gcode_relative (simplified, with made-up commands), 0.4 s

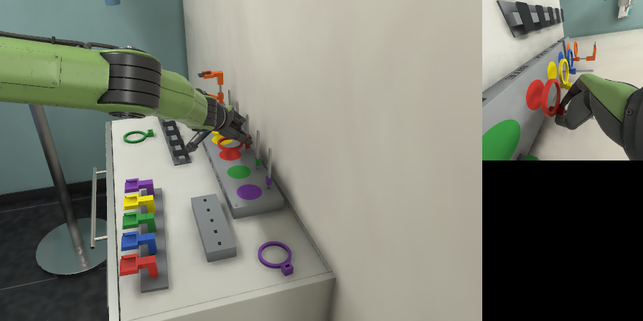R 360 -773 77, 2 -74 -67, 100 2 1, 9, tips 14 30 124, 15 62 126, 6 45 63, -10 43 56. Base. Camera -527 -512 602, 81 -23 -54, -27 -96 0

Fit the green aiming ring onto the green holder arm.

G91 G1 X0.5 Y13.5 Z14.1 A-4.8 B4.8 C-2.9 S19.8
M100 (thumb) 1.0 -6.0 0.0
M100 (index) 0.1 7.3 -1.1
M100 (middle) 0.0 -0.6 7.1
M100 (ring) 0.0 -1.1 4.8
